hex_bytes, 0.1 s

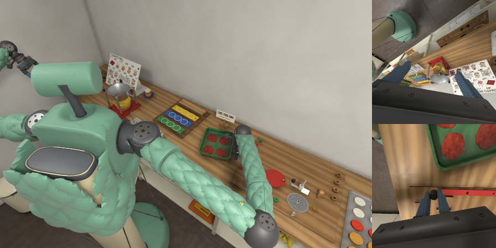R 292 971 708, 1 100 0, 36 0 93, 18. L -973 675 1156, 42 90 5, -12 0 99, 110. Base. Camera 1098, -1 70 71, 100 1 0

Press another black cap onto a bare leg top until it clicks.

9078917B47F18097B2FFF801804802800800800000800800800
